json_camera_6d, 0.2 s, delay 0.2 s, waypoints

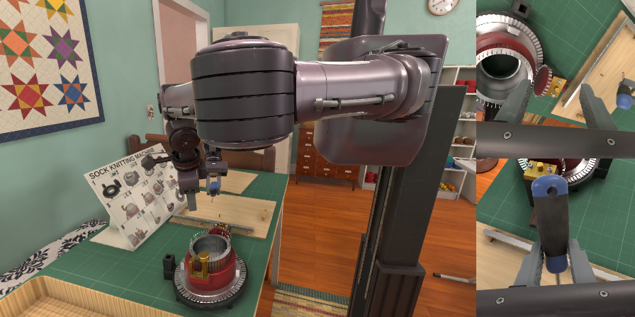R -95 127 930, 5 89 -46, -99 -3 -15, 28. L -127 107 661, -3 78 63, -20 -62 76, 56. Base. Camera 560, 0 -95 -32
{"right": {"position": [-0.095, 0.127, 0.930], "rotation": [0.147, -0.460, -0.876, -0.988, -0.027, -0.151], "gripper": 0.028}, "left": {"position": [-0.127, 0.107, 0.661], "rotation": [-0.979, 0.109, -0.174, -0.204, -0.620, 0.757], "gripper": 0.056}, "base": [0.000, 0.000, 0.000]}

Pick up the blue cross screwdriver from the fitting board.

{"right": {"position": [-0.107, 0.106, 0.911], "rotation": [0.049, -0.522, -0.851, -0.998, 0.014, -0.065], "gripper": 0.000}, "left": {"position": [-0.116, 0.078, 0.710], "rotation": [-0.725, 0.485, -0.489, -0.688, -0.543, 0.481], "gripper": 0.056}, "base": [0.000, 0.001, 0.000]}
